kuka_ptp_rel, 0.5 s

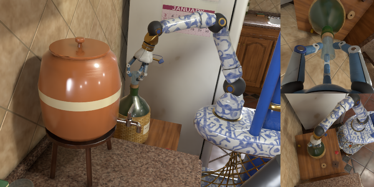R joints 29 23 60 89 -25 62 -42, 559 137 372, 29 10 -95, 22 96 16, 32, tips 0 -22 145, 20 14 145, -23 12 145. Torso joints 455. Base. Camera 343 1416 959, 13 -88 -47, -98 -18 8

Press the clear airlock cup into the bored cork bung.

PTP_REL {A1 0.43, A2 -0.90, A3 0.54, A4 -1.71, A5 1.08, A6 2.08, A7 -0.92}
GRIP(17.1)
